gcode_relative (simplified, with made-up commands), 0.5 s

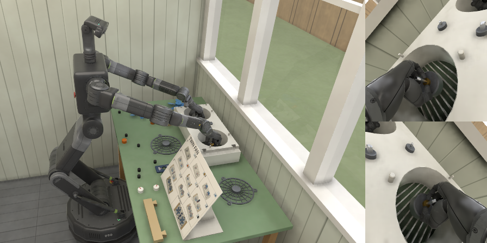R 653 -258 839, 1 0 -100, 96 27 0, 8, tips 17 30 106, 18 63 108, 6 45 64, -10 43 58, -22 41 52. L 651 27 839, 0 0 -100, -97 26 0, 8, tips 17 -30 107, 18 -63 108, 6 -44 67, -10 -42 59, -21 -40 54. Base. Camera -34 -1679 2006, 27 80 -54, 96 -28 6

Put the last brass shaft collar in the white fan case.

T1 G91 G1 X0.0 Y0.0 Z0.0 A0.0 B0.0 C0.0 S9.5
T1 M100 (thumb) -0.2 -4.8 1.9
T1 M100 (index) -0.9 5.6 1.8
T1 M100 (ring) 0.1 -0.2 0.0
T2 G91 G1 X0.0 Y0.0 Z0.0 A0.0 B0.0 C0.0 S9.5
T2 M100 (thumb) -0.1 3.1 1.2
T2 M100 (index) -0.2 -4.3 1.3
T2 M100 (little) -0.7 0.0 -0.5
